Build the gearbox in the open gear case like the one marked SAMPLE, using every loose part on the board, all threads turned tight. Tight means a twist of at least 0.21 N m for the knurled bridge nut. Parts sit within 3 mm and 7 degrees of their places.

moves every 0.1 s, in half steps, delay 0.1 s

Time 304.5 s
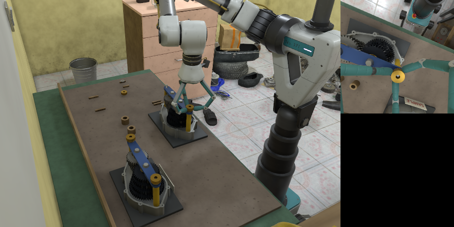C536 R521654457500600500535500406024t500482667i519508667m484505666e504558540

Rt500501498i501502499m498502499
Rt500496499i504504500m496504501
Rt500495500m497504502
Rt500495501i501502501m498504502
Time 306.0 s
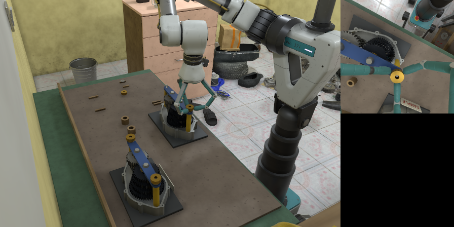C536 R522654458500600501551500414030t500478667i519511667m481511666e504560541

R502498500500372500500
R502498500500364500500
R502498498500364500500e491526509
R504498498500362502500
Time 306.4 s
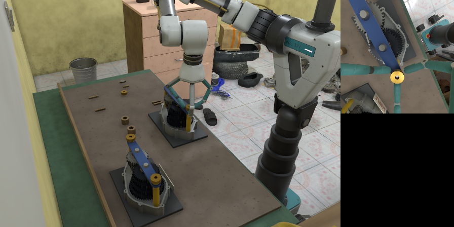C536 R521654458500600501596500470032t500478667i520511667m480511667e502564542

R504498498500362502500
R504498500500362500500e493524510
R502498500500362500500
R502498500500362500500
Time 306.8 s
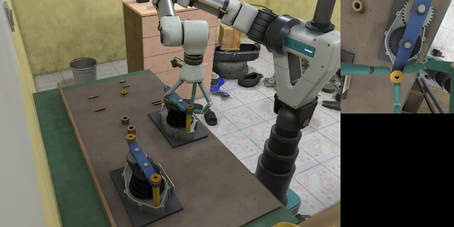C536 R522654458500600500588500548032t500478667i520511667m480511667e501567542

R504498498500362500500e495518508
R504498498500362500500
R502498498500362500500
R502498500500362500500
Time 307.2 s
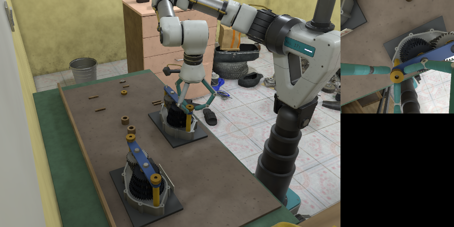C536 R522654458500600500526500597032t500478667i520511667m480511667e500570543

R502498500500362500500e495522510
R502498500500362500500
R504498498500362500500e498514506
R504498498500364500500
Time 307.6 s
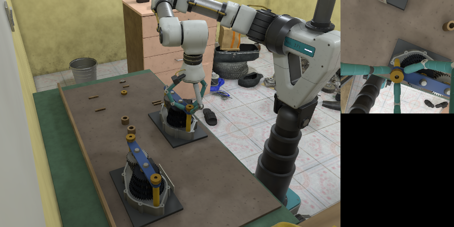C536 R521654458500600500448500585032t500478667i520511667m480511667e499574543

R502498500500364500500
R502498500500362500500e497516510
R502498500500362500500
R502498498500362500500
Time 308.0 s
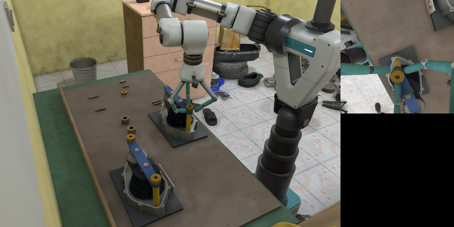C536 R521654458500600500405500532032t500478667i520511667m480511667e499576543

R504498498500362500500
R504498498500362500500e498514504
R504498500500362500500
R504498500500362500500
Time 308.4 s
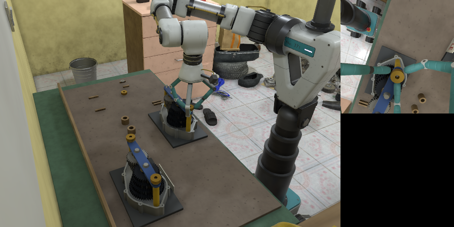C536 R521654458500600500416500445032t500478667i520511667m480511667e498578543

R504498500500362500500
R502498498500370500500e498514504
R502498498500408500500
R502498498500450500500
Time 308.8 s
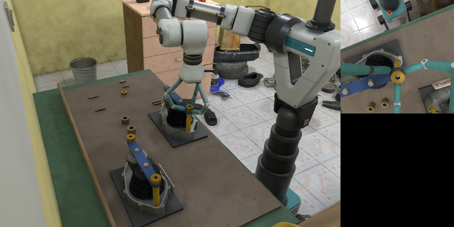C536 R522654458501600500479500402032t500478667i520511667m480511667e498581543

hold
hold
hold
hold
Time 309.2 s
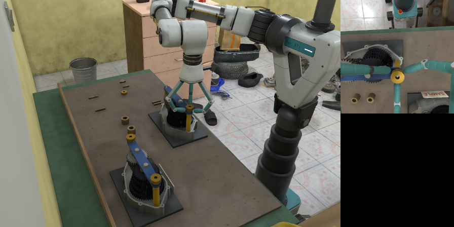C536 R521654458501600500493500400032t500478667i520511667m480511667e498581543

R504498498500502502500t500505500i496498500m504498500
R502496498500508502500
R502496498500526500500t500505500i496497500m504498500
R502498498500550500500t500499500i496497500m504497500
R502498498500580500500t500505497i494497497m506496497e501494508
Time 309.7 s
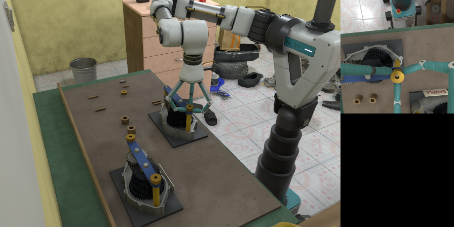C536 R521654457501600500480500402024t500481668i517509668m484510668e498581543

R504498498500604500500t500516490i482491488m517490489
R504498500500618500500t500524484i473486481m525485481
R504498500500624500500t500524484i474486481m525485481
R502496498500626500500e506484506
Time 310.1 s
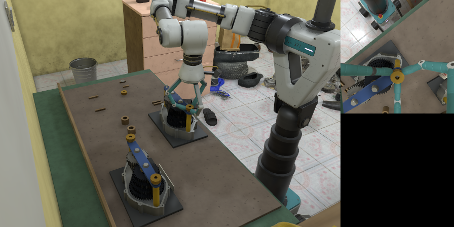C536 R522655458501600500426500433020t500484665i515508666m486509666e498579543

R502494498500626500500i473485482m525484482
R502494498500628500500t500523485i472485481m527483481
R502494498500628500500t500524484i471484479m528482480
R502494498500628500500e504488504
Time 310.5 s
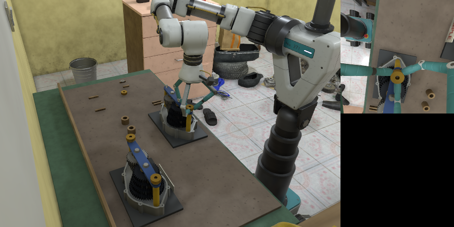C536 R522655457500600500400500501020t500484665i515508666m486509666e499577543

R502494498500626500500
R502494500500626500500e506482506
R502494500500626500500
R502494500500626500500
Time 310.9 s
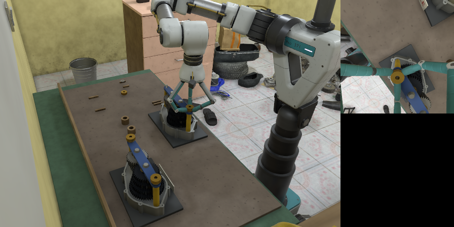C536 R521655457500600500427500568020t500484665i514508666m486508666e499574543

R502494500500622500500e504490506
R502494500500610500500
R504494500500596500500
R504494500500580500500e503490508
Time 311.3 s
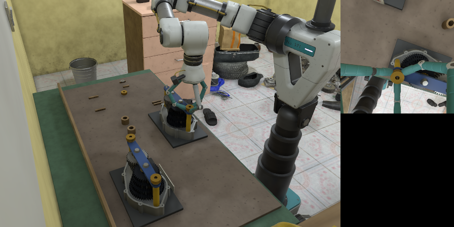C536 R521655457500600500484500599020t500484665i514508666m486508666e500572543

R504494500498568500500
R504494500500556500500
R504494500500546500500
R504494500500530500500
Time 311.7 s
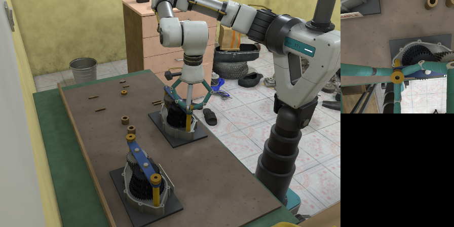C536 R521655457500600500520500598020t500484665i514508666m486508666e500571542

hold
hold
hold
hold
R504494500500516500500
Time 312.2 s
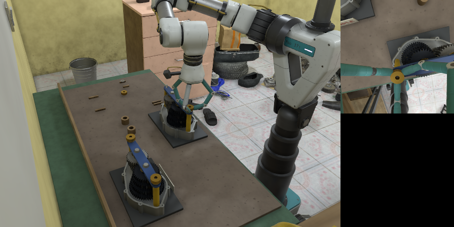C536 R521655457500600500526500597020t500484665i514508666m486508666e500571543

R504494500500532500500e504492506
R504494500500546500500
R504494500500550502500
R504494500500550502500
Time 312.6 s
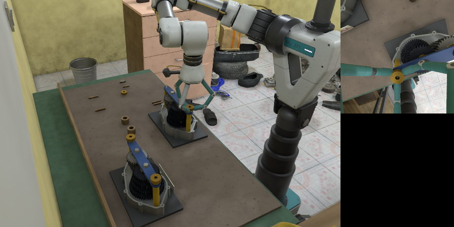C536 R521655457500600500546500589020t500484665i514508666m486508666e500569542

R504494500500546502500
R504494500500532500500
hold
R504494500498506500500
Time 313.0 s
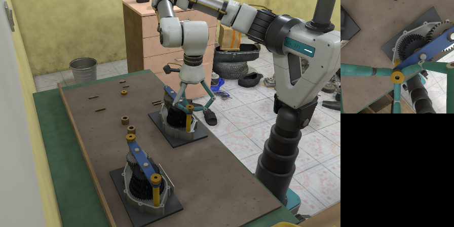C536 R521655457500600500564500577020t500484665i514508666m486508666e501569542

hold
hold
hold
R504494498500516500500
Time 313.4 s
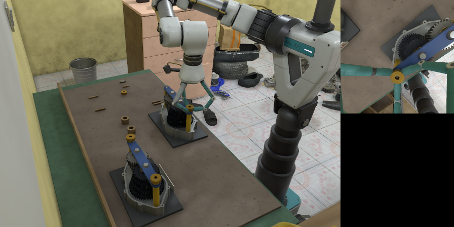C536 R521655457500600500564500576020t500484665i514508666m486508666e501569543

R504494500500532500500
R504494500500546500500
R504494500500548502500e506486502
R504494498500550502500
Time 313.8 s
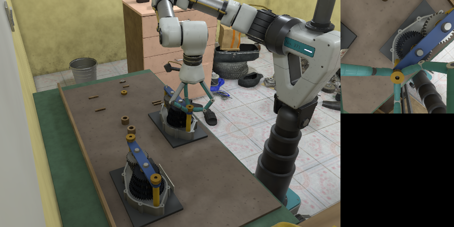C536 R521655457500600500579500561020t500484665i514508666m486508666e501568542

R504494498500546502500
R504494498500534500500
hold
hold
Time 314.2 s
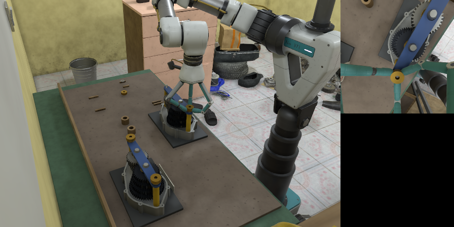C536 R521655457500600500591500543020t500484665i514508666m486509666e501566542

hold
hold
R504494500500516502500
R504494500500532502500t500523485m528482479
R504494500500544500500
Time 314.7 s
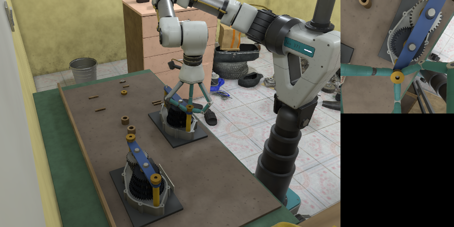C536 R521655457500600500592500538020t500484665i514508666m486509666e501566542

R504494498500548500500
R504494498500550500500
R504492498500548502500
R504492498500534500500
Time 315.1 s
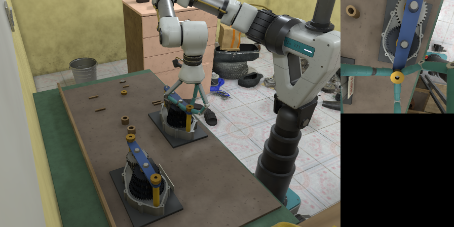C536 R521655457500600500599500511020t500484665i514508666m486508666e502565542

hold
R504494498500506500500
hold
hold
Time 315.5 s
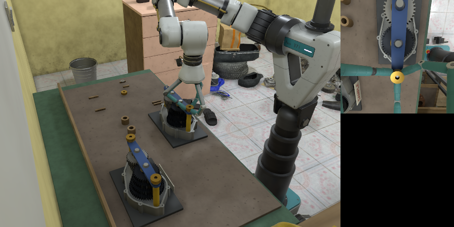C536 R521655457500600500600500500020t500484665i515508666m486508666e502565542

hold
R504494498500516502500
R504494498500532502500e504490504
R504492498500544500500
R504492498500548500500
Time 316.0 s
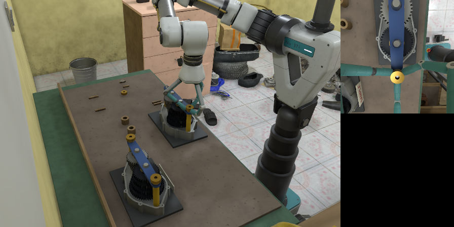C536 R521655457500600500599500489020t500484665i515508666m486508666e502564542

R504494498502550500500
R504494498502548500500
R504494498500534500500
hold
